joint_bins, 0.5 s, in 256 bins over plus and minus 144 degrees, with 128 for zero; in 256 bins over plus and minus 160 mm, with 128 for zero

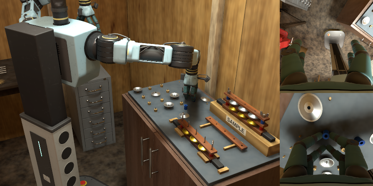R joints 82 63 -104 86 -92 69 8, 490 -383 41, 0 0 -100, -97 -26 0, 14, tips 19 -16 131, 19 14 132, -19 6 132, -19 -8 131. L joints 113 54 -84 121 -66 103 -19, 362 172 332, 0 0 -100, 0 -100 0, 112, tips 19 66 131, 19 -66 131, -19 -66 131, -19 66 131. Torso joints 712. Base. Camera -776 -1010 831, 70 53 -48, 59 -81 -2

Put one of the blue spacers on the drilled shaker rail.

128 128 128 128 128 128 128 0 128 138 124 128 114 122 128 116 121 128 138 122 128 128 128 128 128 128 128 255 128 128 128 128 128 128 128 128 128 128 128 128 128 128 128 128
